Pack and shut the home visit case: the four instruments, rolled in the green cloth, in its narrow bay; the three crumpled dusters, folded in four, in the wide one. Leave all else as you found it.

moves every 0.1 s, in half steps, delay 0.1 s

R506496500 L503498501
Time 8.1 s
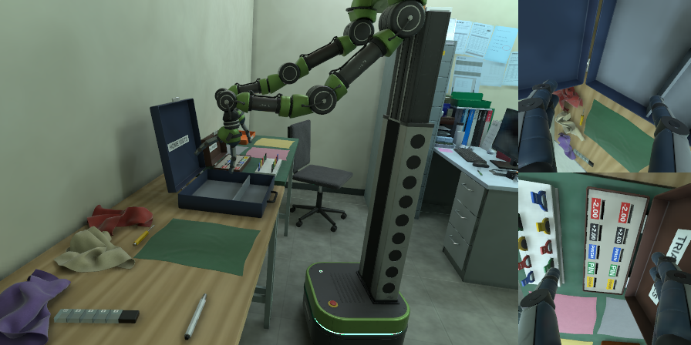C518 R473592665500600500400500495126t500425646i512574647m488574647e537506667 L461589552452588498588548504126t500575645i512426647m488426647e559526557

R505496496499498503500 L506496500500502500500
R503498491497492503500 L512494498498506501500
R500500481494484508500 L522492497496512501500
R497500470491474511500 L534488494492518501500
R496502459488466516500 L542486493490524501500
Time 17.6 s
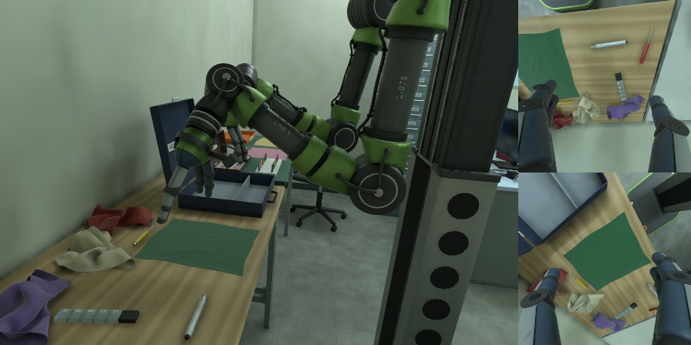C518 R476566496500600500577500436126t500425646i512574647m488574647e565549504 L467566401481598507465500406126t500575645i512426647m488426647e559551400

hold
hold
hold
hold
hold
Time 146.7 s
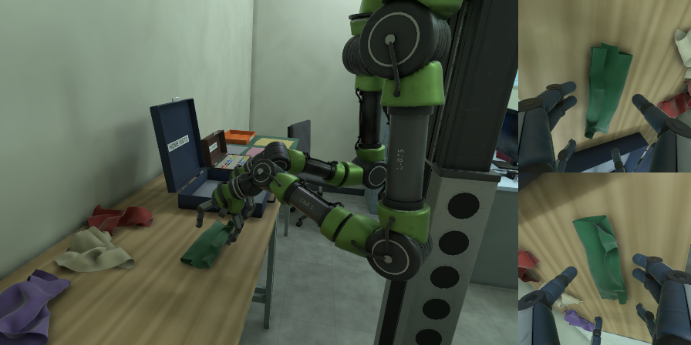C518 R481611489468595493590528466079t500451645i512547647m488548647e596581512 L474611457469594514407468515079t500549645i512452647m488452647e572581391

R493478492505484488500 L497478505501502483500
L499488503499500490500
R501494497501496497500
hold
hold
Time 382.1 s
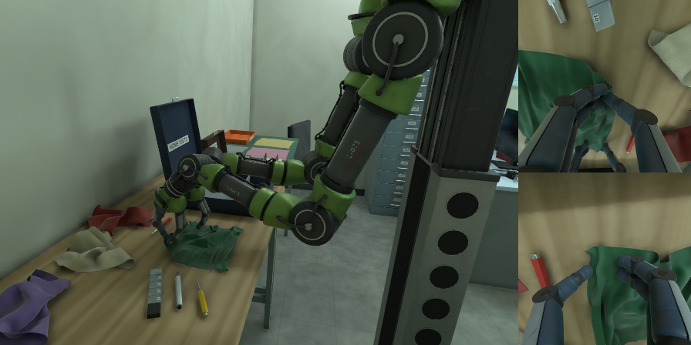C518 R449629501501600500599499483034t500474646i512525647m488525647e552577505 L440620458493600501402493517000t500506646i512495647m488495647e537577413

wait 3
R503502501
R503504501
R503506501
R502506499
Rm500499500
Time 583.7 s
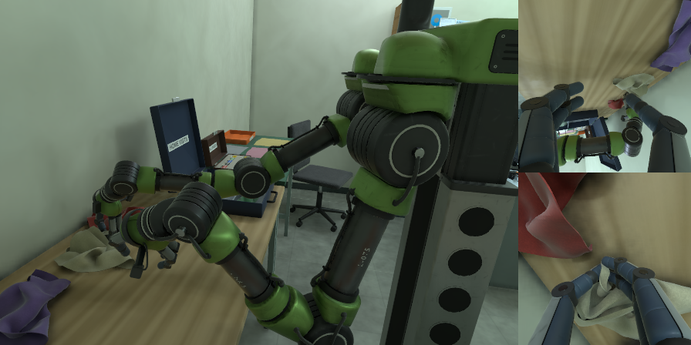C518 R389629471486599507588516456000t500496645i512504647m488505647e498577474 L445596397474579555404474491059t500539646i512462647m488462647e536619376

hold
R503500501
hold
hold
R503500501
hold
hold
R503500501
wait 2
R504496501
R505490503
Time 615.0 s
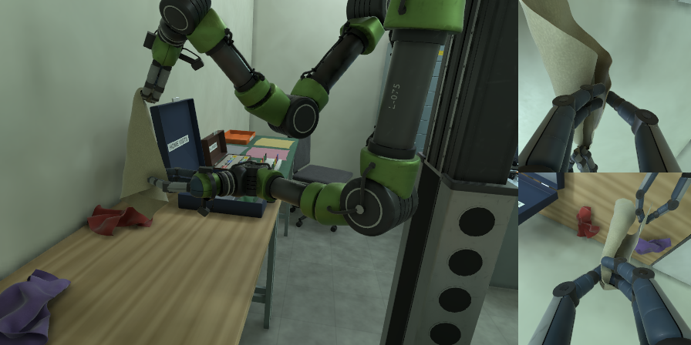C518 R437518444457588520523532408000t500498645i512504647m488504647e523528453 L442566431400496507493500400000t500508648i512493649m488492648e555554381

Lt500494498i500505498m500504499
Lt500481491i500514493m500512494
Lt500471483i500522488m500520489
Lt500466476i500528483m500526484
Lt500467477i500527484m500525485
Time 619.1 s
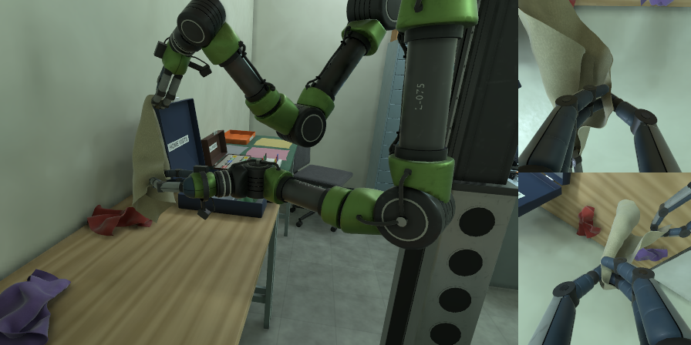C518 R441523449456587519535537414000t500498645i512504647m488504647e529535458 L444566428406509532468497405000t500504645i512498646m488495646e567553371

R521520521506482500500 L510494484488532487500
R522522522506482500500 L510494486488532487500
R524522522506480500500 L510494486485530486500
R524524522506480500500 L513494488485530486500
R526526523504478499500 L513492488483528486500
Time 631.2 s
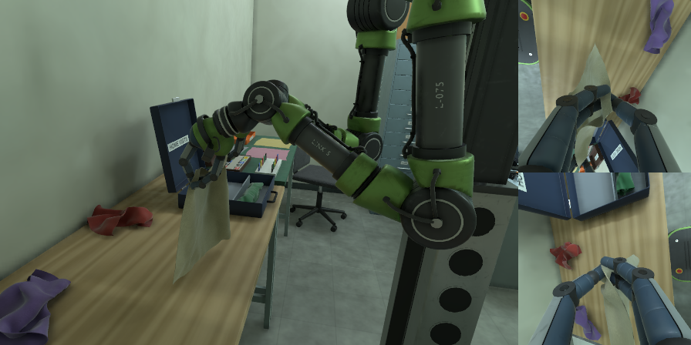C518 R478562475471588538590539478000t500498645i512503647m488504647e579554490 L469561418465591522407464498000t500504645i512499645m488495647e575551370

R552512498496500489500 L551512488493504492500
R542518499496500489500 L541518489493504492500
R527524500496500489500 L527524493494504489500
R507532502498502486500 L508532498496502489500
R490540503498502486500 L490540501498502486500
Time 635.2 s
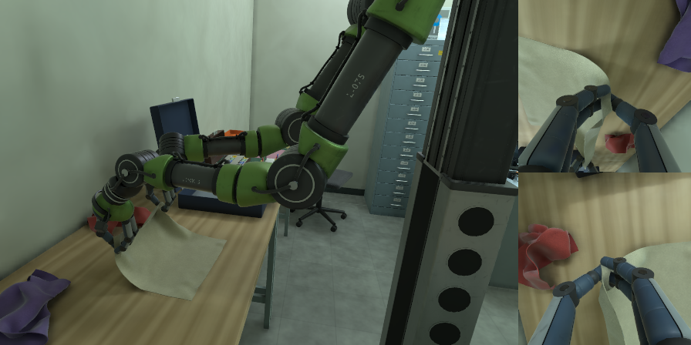C518 R428609485502595531597506476000t500498645i512503647m488504647e528540479 L419609426496598517400495503000t500504645i512499646m488496646e522546390

hold
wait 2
R501496502
Re496510501 Le498510501
Re498520501 L502496499e498520501
R502498499499500498500e501532502 Le498530501
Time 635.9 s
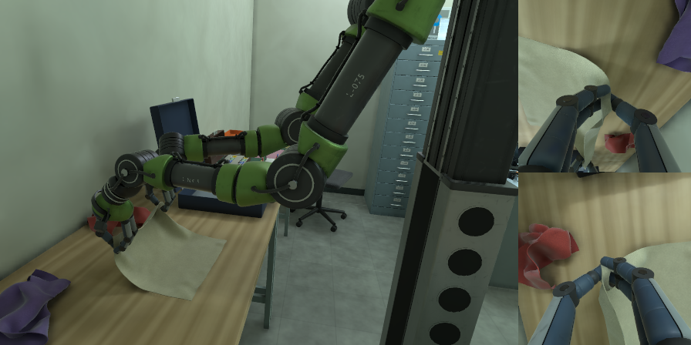C518 R428608485502595531597506476000t500498645i512503647m488504647e528541479 L418608426495598517400495503000t500504645i512499646m488496646e522547390

Re501536502 Le498536501
Re501540502 Le498540501
Re502546499 Le496544501
R503496501e503552501 Le496548501
R504496501500500500500e501554502 Le494552502
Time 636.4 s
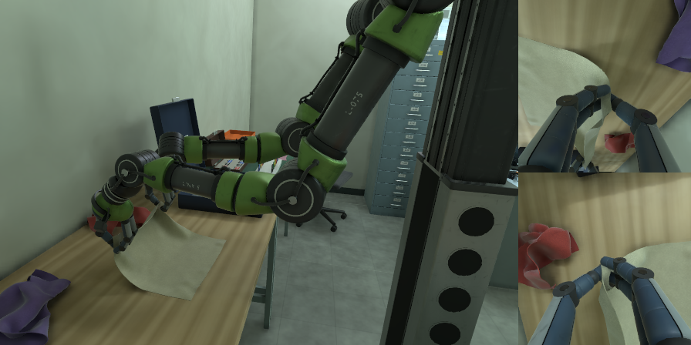C518 R428608485502595531597505476000t500498645i512503647m488504647e529548479 L418608426495598517400494503000t500504645i512499646m488496646e522554390

Re500556500 L503496501e492552502
Re498554501 Le490552503
Re494552500 Le490552503
Re494552500 Le489550504
Re491550499 Le489550504
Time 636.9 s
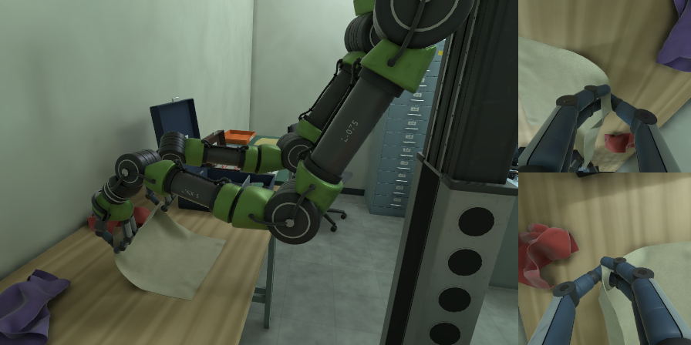C518 R428608485502595531597506476000t500498645i512503647m488504647e530559479 L418608426495598517400494503000t500504645i512499646m488496646e521565391

R502500499e491546499 L503500501e489546504
Re491540499 Le489540504
Re491534499 Le489534504
R503500501e491528499 Le490528503
Re492522501
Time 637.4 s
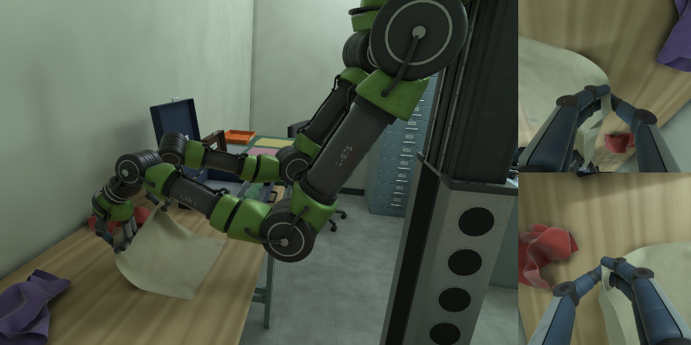C518 R428608485502595531597505476000t500498645i512503647m488504647e529569479 L418608426495598517400494503000t500504645i512499646m488496646e520574391

L502500499
hold
hold
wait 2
R506498500501500502500 L506498498501500502500
R512498498499500504500 L510498499499500504500
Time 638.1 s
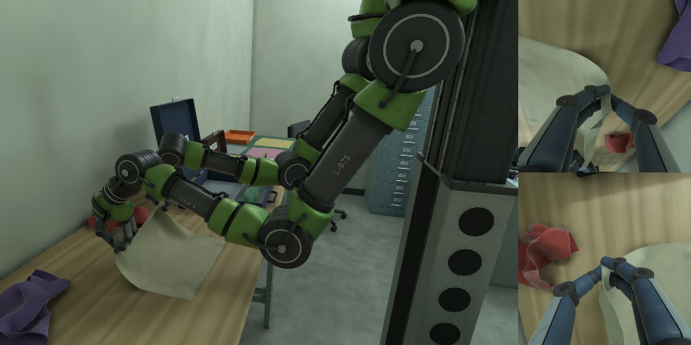C518 R428608485502595531597505476000t500498645i512503647m488504647e528572479 L418608426495598517400495503000t500504645i512499646m488496646e519577391

R524496497499500511500 L520496496501500510500
R534494495499498515500 L529496493500500515500
R546494494500498519500 L539494490500500519500
R552494492500498521500 L544494488498500521500
R556498491498500521500 L549496489498502521500
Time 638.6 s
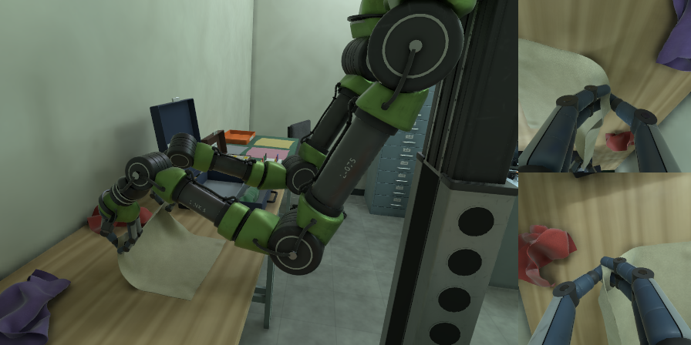C518 R432608484495595530597512477000t500498645i512503647m488504647e535576480 L422608425488598518401488503000t500504645i512499646m488496646e525580390

R556500493499500523500 L551500488498502521500
R558502492498498521500 L551502488498502521500
R558502490498498521500 L551502490497500522500
R558504490498498521500 L551502490497500522500
R556506491498498521500 L551504490497500522500
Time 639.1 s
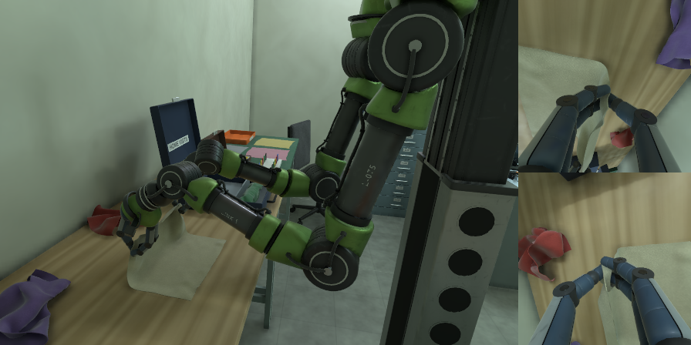C518 R443608482480593530594527478000t500498645i512503647m488504647e552582482 L431608422474595517404473504000t500504645i512499646m488495646e541584385

R556508491498498521500 L549508489498502520500
R554512493498498520500 L548516491497500518500
R552518492497498518500 L546520492497500516500
R550520492497496516500 L546520492497500516500
R550522492497496516500 L545522490498502513500
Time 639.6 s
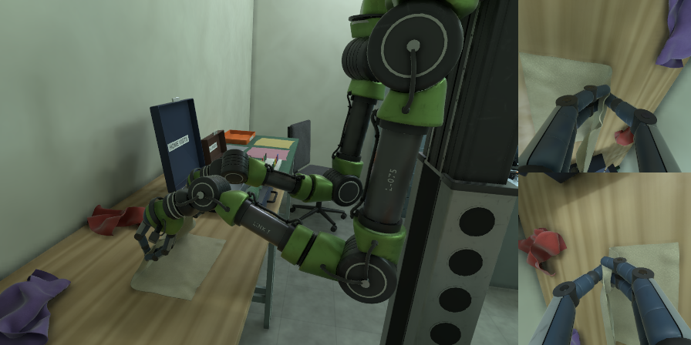C518 R454610480467590528589540478000t500498644i512503647m488504647e569585486 L440610420461591515408460504000t500503645i512499645m488496646e556586380

R550522492497496516500 L543522491498502513500
R548524491496498514500 L539524492498500513500
R544524492498498513500 L537524492498500513500
R538524494497498509500 L532522494497500511500
R532522496499496509500 L530522495
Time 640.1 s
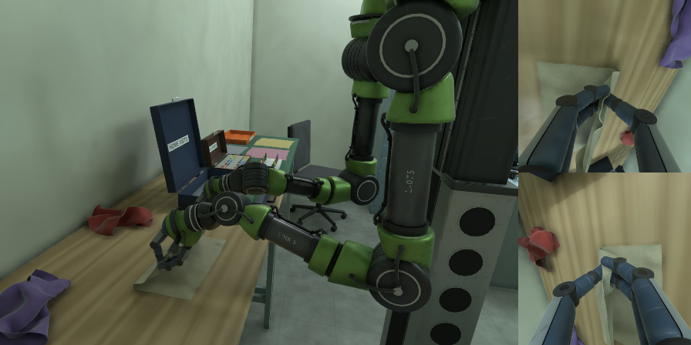C518 R463614479457587525585548479000t500498644i512503647m488504647e582586490 L448614419453587514413452505000t500503645i512499645m488496646e568585374

R529520497498496507500 L526522496500500506500
R527520498498498507500 L523522495499500504500
R524520497497498505500 L522520495499500504500
R524520497497498505500 L522520495497500505500
R522518497497498505500 L520518496
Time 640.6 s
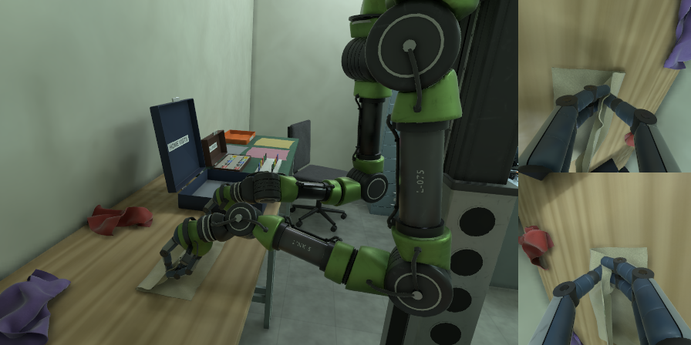C518 R469619478452585523583553480000t500498644i512503647m488504647e591585494 L454619417449585513415448506000t500503645i512499645m488496646e575584371

R520518498497498505500 L520516496499498504500
R514512498 L513512496
R510510499 L510508497
R506504500 L506504498499500503500
L504502499
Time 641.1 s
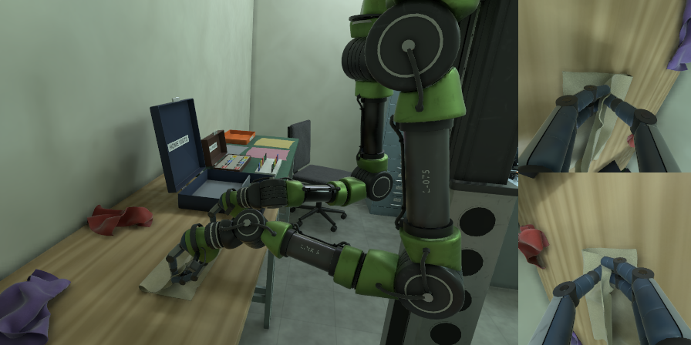C518 R471622477450584521582554481000t500498644i512503647m488504647e593584495 L456622417447584512416446505000t500503645i512499645m488496646e577583369

hold
hold
hold
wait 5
R498498501 L499498498
R494494502 L497496499
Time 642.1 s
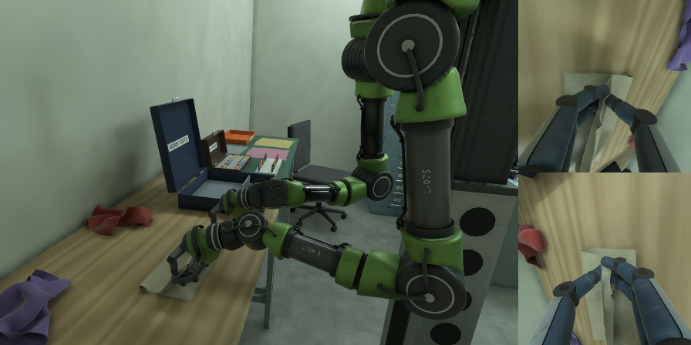C518 R472622477450584521582554481000t500498644i512503647m488504647e594584495 L457622417446583512417445505000t500503645i512499646m488495646e578583369

R486490502499500496500 L496492499499500498500
R478486503500502494500 L494490502
R468482504501502491500 L490488501501500496500
R461478504503502491500 L488488502
R458476505503502489500 L486484502501500496500
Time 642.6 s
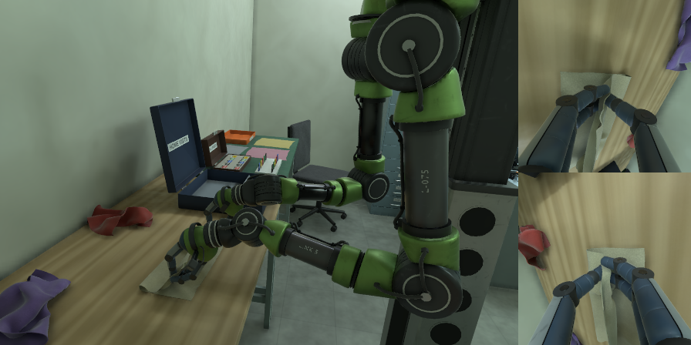C518 R468620478453585522583551480000t500498644i512503647m488504647e590585494 L455621417447584512416446505000t500503645i512499646m488495646e577583369

R458476505503504489500 L486484502
R458476505503504489500 L488484502499500496500
R459476504503504489500 L488486502
R460478506503502491500 L488484502
R462482506501502491500 L488488502499500498500
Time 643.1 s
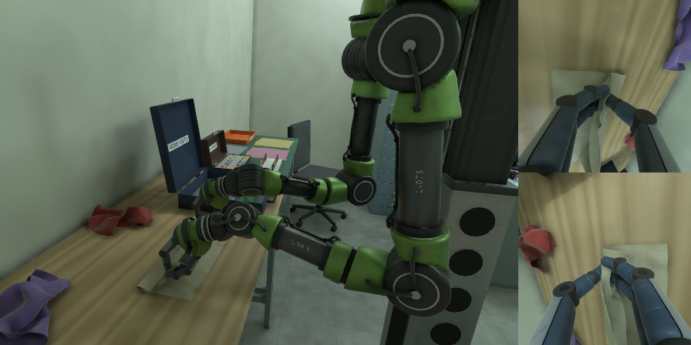C518 R459616479460588525587545479000t500498644i512503647m488504647e579586489 L452618417449585512414449506000t500503645i512499646m488495646e573584372

R468492504503502495500 L488494502
R476502503 L490500503499500498500
R488516502503500501500 L494508502
R498522501502500506500 L498510501
R508524499 L504514499501500502500
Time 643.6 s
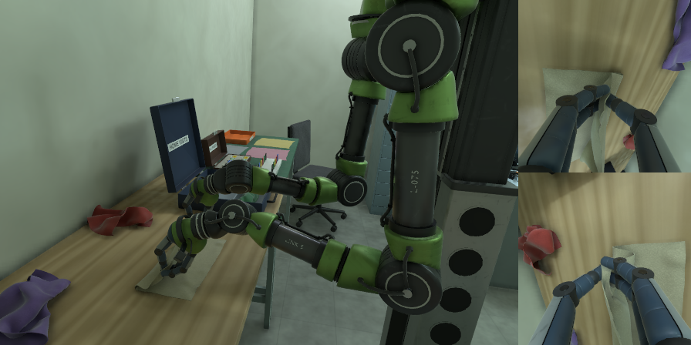C518 R453616480463589526588543479000t500498644i512503647m488504647e571586486 L450618418450586512414450506000t500503645i512499646m488495646e571584373

R514520498500500506500 L510512499
R518516498500500506500 L514512498499500504500
R520516498500498506500 L516512497499500504500
R522516497500498506500 L518512496499500504500
R522514497500498506500 L518512498499500504500
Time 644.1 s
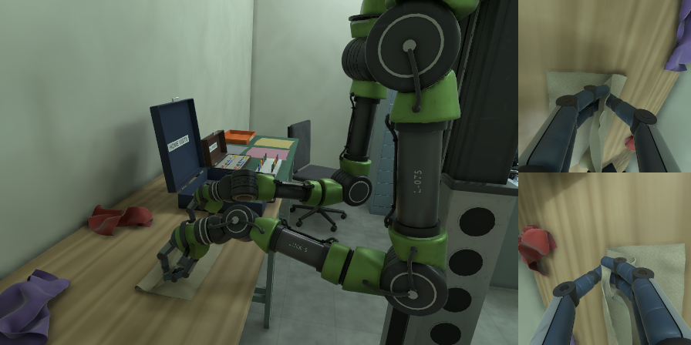C518 R456620479459587526586546479000t500498644i512503647m488504647e575586488 L452621417449585512415448506000t500503645i512499646m488495646e572584372

R522514497500500506500 L518512498499498504500
R522512497500500506500 L516510497499498504500
R522512497500500506500 L516512497499498504500
R522514497500500506500 L516512497499500504500
R522514497500500506500 L518512496499500504500
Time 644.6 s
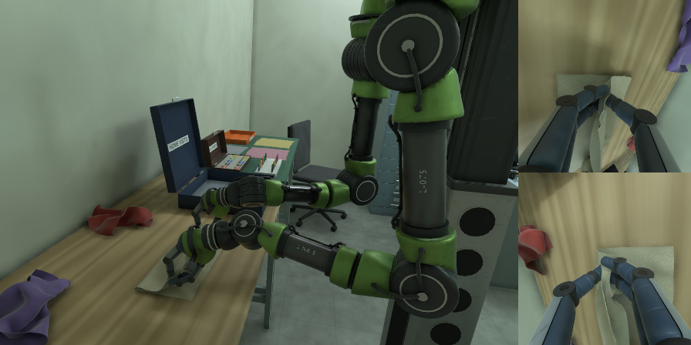C518 R460623479455586526584550480000t500498644i512503647m488504647e580586490 L455623417446584511416445505000t500503645i512499646m488495646e576583370

R522514497500498506500 L518510496499500504500
R520512498500498506500 L516510497499500504500
R518510498 L514508498
R515508500499500504500 L510506499
R512506498 L508504499501500502500
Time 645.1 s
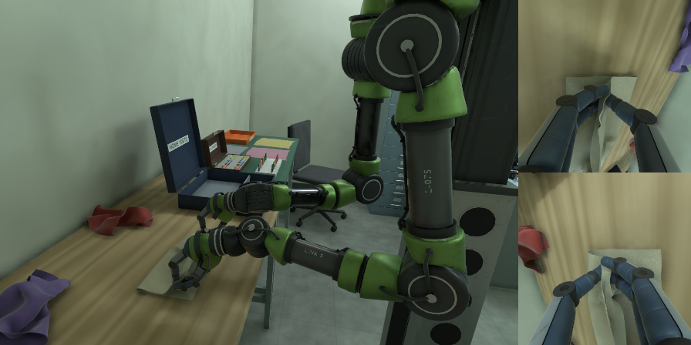C518 R464625478452584526582553480000t500498644i512503647m488504647e585585491 L457626416444582510418443506000t500503645i512499646m488495646e578583368

hold
R504500499501500502500
hold
hold
Rt500528481
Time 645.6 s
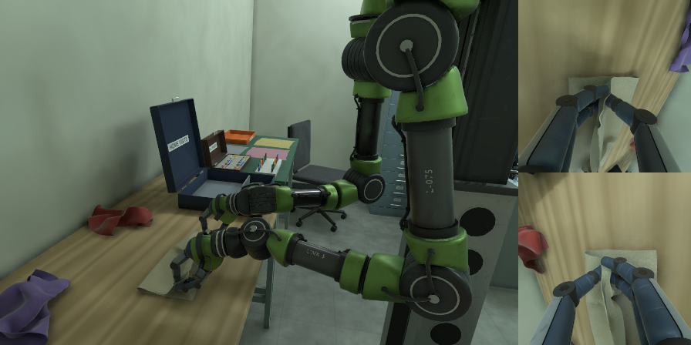C518 R464626478451583526582555480000t500498644i512503647m488504647e586585492 L458626416443582511418443505000t500503645i512499646m488495646e579582367

hold
R500496500 L500496500
R498494501499500498500 L498494501499500498500
R494486502501500496500 L492486501501500496500
R489478504499502492500 L484478503500500494500
R484468503501502489500 L476468503501500489500
R480460502500502485500 L468460506500500487500
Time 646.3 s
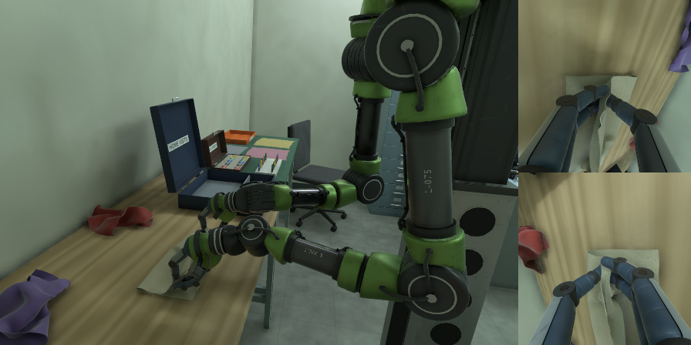C518 R464625478452584526583553480000t500498644i512503647m488504647e585585491 L457624416445583511417444505000t500503645i512499646m488495646e578583368

R476458503499502484500 L464456507501500485500
R472456505499502484500 L463456510501502483500
R468460506501502483500 L461460510501502483500
R464464507501502483500 L457464511501502483500
R460470506500502481500 L453468511501500483500
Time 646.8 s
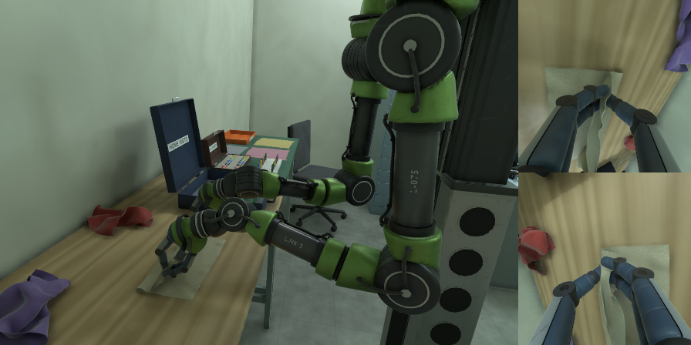C518 R459617479462589526587544479000t500498644i512503647m488504647e576586488 L450617418454588512412453505000t500503645i512499646m488495646e569585374

R456474508500502481500 L451474509502500480500
R454476508500502481500 L449476510502500480500
R452478509502502480500 L447478511504500480500
R452480507502502480500 L447480511502500480500
R452482509502502480500 L447482511502500480500
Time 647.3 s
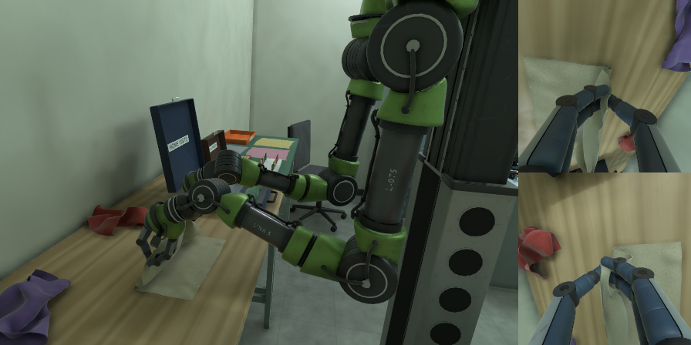C518 R450612481475593527592532478000t500498644i512503647m488504647e562584484 L440612420466593513406465505000t500503645i512499646m488496646e554586381

R451484509500502481500 L446484509502500480500
R451490509500500481500 L447490511505500482500
R451496509501500483500 L445496511505500482500
R451504509499500484500 L445504511503498482500m500523487
R450508508500502485500 L445508511503498482500
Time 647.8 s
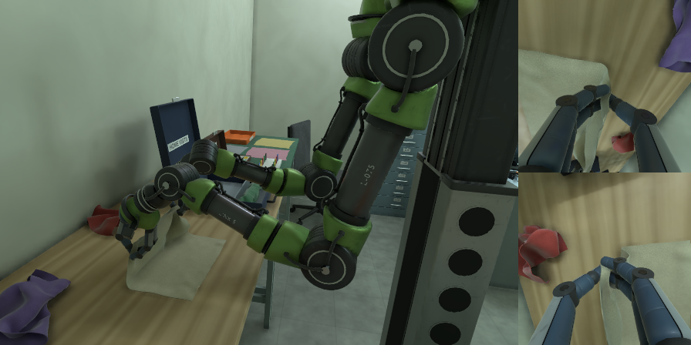C518 R440610483488595528596519477000t500498644i512503647m488504647e546580481 L429610422479596515403478504000t500503645i512499646m488496646e537583386

R451510509500500485500 L447510511503498482500
R452512509500500485500 L451510509503498482500
R457512509500500487500 L454512508501500485500
R463512508499500490500 L460512506502500487500
R470512505499500492500 L468514506501500489500
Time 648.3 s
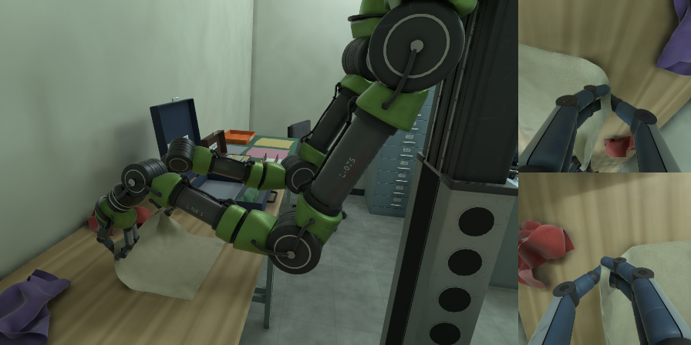C518 R430612484498596528597509477000t500498644i512503647m488504647e532574480 L418612424491598517401490503000t500503645i512499646m488496646e522578390

R477514505498500494500 L474514504
R480516504498500494500 L477514505500500494500
R482516504499500496500 L478514503
R482516504499500496500 L478514505501500496500
R482514504499500496500 L480514504501498496500
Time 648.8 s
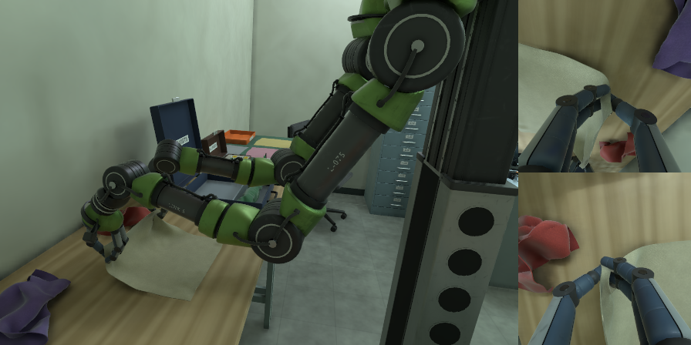C518 R424616485503596527597503477000t500498644i512503647m488504647e525570480 L412615425497598517400496503000t500503645i512499646m488496646e514574392

R484512503499500496500 L482512504501498496500
R488510502499500496500 L486510502499500496500
R492506501 L490508501
R496504501 L494504502
hold
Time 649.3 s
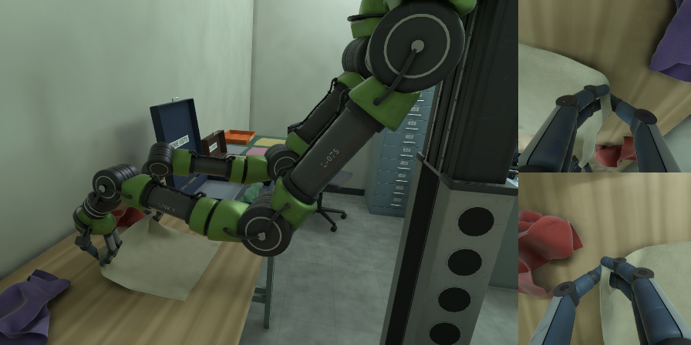C518 R421618486506596527597500476000t500498644i512503647m488504647e521567480 L408618426500599517400499503000t500503645i512499646m488496646e509572393

hold
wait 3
R500500500 L500500500
R500504500 L500504500
R498508501 L496508501
R498512501497500499500 L494512502497500499500
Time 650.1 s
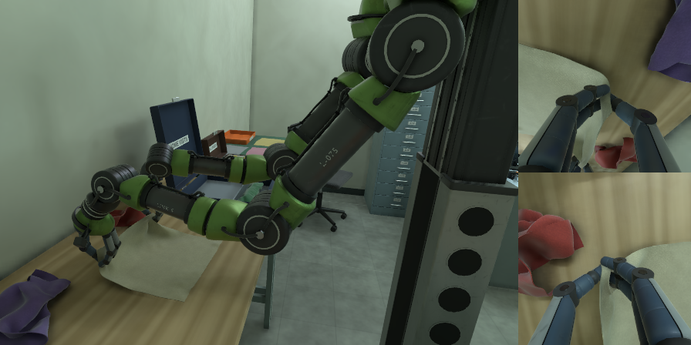C518 R420619486506596527597501476000t500498644i512503647m488504647e520566480 L407619426500599517400499503000t500503645i512499646m488496646e509571393

R496516501 L490516501
R495520504496500499500 L488520502496500499500
R495522504496500501500 L488522502496500501500
R497520503497500503500 L490520501497500503500
R502514499498500507500 L498512501496500508500
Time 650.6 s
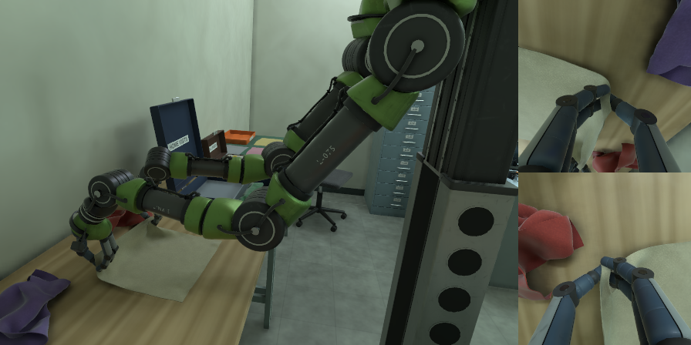C518 R419623486506597525597500476000t500498644i512503647m488504647e519565480 L405623426501599515400500503000t500503645i512499646m488496646e506570394

R508504498498502513500 L508504498497500511500
R518494496500502519500 L522494495497500518500
R526486496499504523500 L531486492497502524500
R532484494502506525500 L541484491498502526500
R536482495502506525500 L546482492498502526500
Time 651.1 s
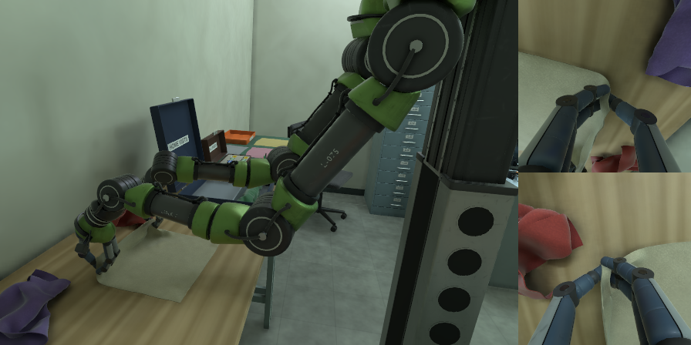C518 R420624486498597524597508475000t500498644i512503647m488504647e525570480 L406624426492599513400492503000t500503645i512499646m488496646e512573393

R540486494503508522500 L548486491499502523500
R542490493502508520500 L548490491498502521500
R542492493502508518500 L547494489500502521500
R542494493501508516500 L549494489500502519500
R544494492503508516500 L549494489500502519500
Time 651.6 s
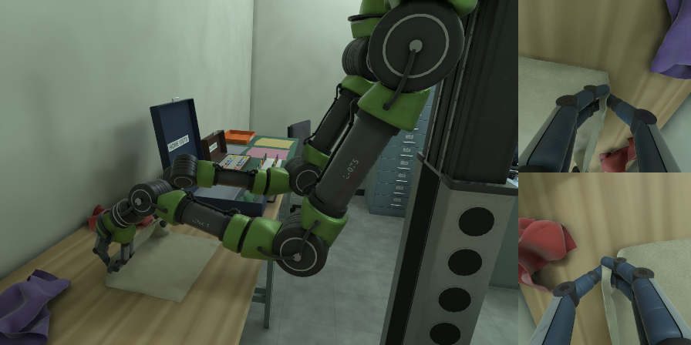C518 R427621484484595525593523471000t500498644i512503647m488504647e538577481 L415621424476596513403475505000t500503645i512499646m488496646e527580389

R544496492503510516500 L549494491500500519500
R544496492503510516500 L549498491499500517500
R542498493502510514500 L549498491499500517500
R541500491502510512500 L549500491499500517500
R542502493502510512500 L549500491499500515500
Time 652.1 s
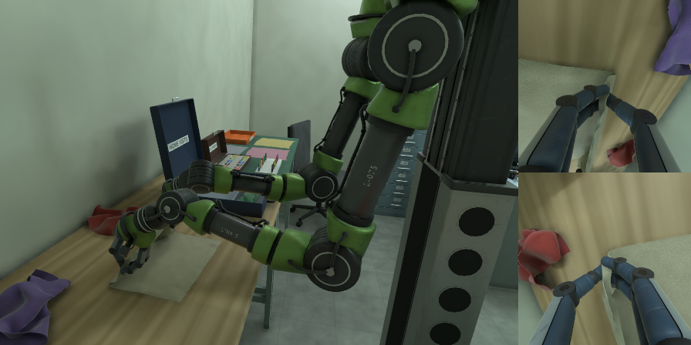C518 R435620483475593528588534466000t500498644i512503647m488504647e549581481 L424620422464592513407463506000t500503645i512498646m488496646e542584385

R543502491502510512500 L549502491500500515500
R543502491504510511500 L549502491500500515500
R542502493504510511500 L549504491500500515500
R541502491504510511500 L548504491499500515500
R540504494501510510500 L546504492498500513500
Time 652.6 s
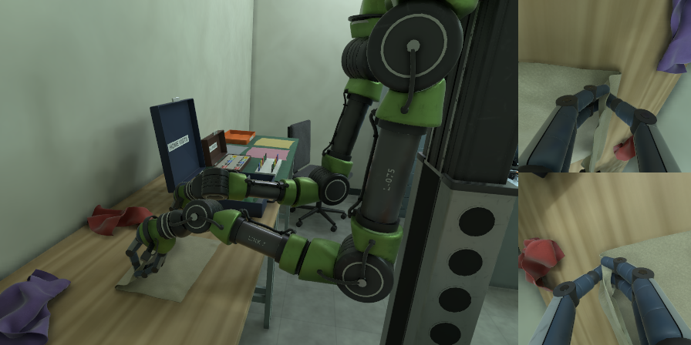C518 R443621481470590532582541461000t500498644i512503647m488504647e557583482 L434621420454588513412453506000t500503645i512498646m488495646e555586380

R537502492501510510500 L544504492500500513500
R534504494502508508500 L539504492499498511500
R530506495502508506500 L536506493
R528508495501506504500 L532506494500500506500
R526508496 L532508494499500504500
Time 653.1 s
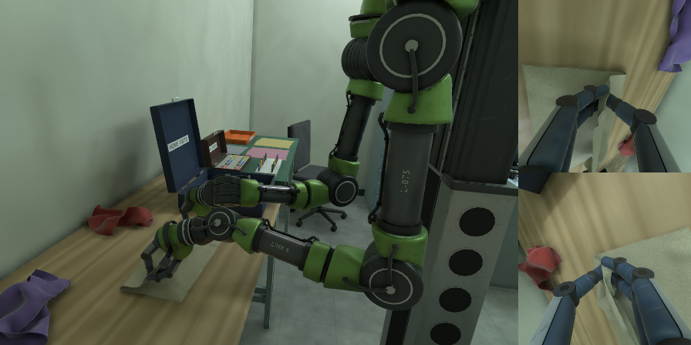C518 R451622480466587535577547456000t500498644i512503647m488504647e564585483 L442622418447584512416446505000t500503645i512498646m488495647e565585376

R526508496499504503500 L530508495499500504500
R525508494499504503500 L530508495
R526508496499506503500 L530508495499500504500
R523506495 L530508495499500504500
R524506497499504503500 L530508495499500504500
